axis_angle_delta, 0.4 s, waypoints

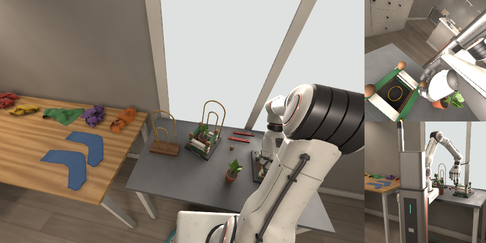R 387 -248 143, -1 0 -100, -100 4 1, 22, tips 22 46 177, 33 89 178, 9 90 178, -14 57 94, -30 56 84. Base. Camera 23 159 792, 71 3 -70, 4 -100 0

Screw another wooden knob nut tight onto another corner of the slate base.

position: 0.1 0.1 0.0; rotation: -0.01 -0.14 -0.99 2.9; gripper: 1.4; thumb: 0.0 0.7 -0.2; index: 0.0 -0.4 -0.1; middle: 0.0 -0.4 -0.1; ring: 0.0 0.0 0.0; little: 0.0 0.0 -0.1
base: 0.0 0.0 0.0
